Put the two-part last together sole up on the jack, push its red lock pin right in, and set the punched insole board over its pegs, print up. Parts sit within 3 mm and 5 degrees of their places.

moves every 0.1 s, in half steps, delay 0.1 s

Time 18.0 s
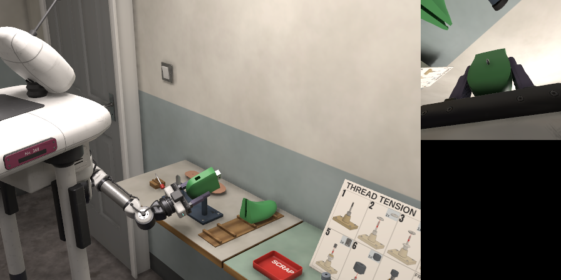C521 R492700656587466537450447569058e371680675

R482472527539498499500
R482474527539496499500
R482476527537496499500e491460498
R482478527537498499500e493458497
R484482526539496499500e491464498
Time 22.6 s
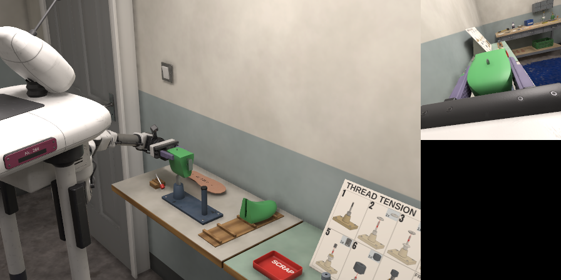C521 R469695706563496422422499437058e387668679

R500530500500500500500
R500532500
R502534500
R502534500
R500526500
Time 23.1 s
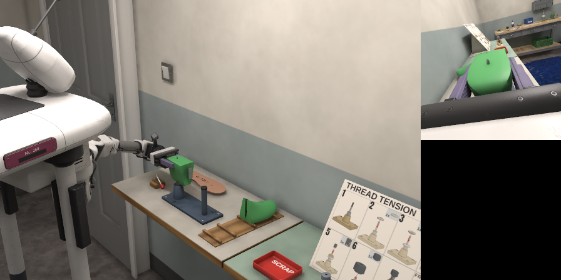C521 R469704706563496422422499437058e389674679

R500520500
R500510500
hold
hold
R502506500500500502530
hold
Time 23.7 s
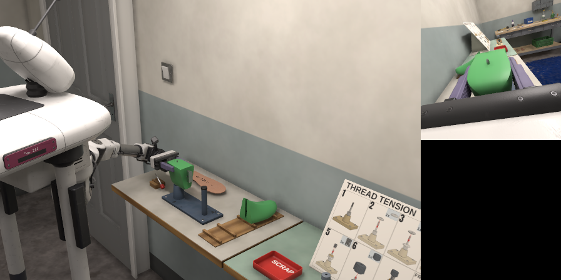C521 R468707706563495422422499437058e390677679

hold
hold
hold
hold
hold
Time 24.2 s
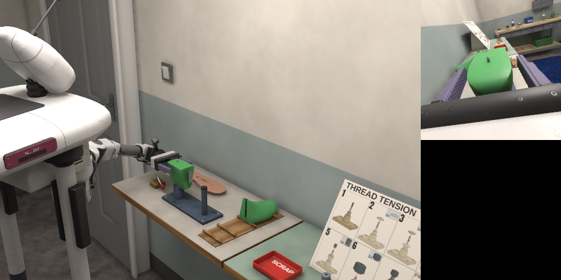C521 R469708706563496422422499437088e390677679

hold
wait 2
R488474511e501484504
R481450523e500472502
R487444522503496505500
R501454512505492511500
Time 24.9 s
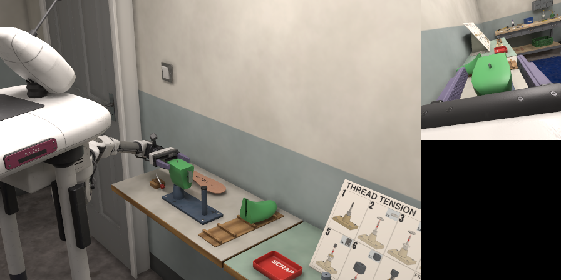C521 R467702709563496422422499437088e390674679

R518468500505486519500
R535482490506480525522
R541492482507476529500e463420490
R544496479507476529500e472420486
R548498478507476529500e480428484
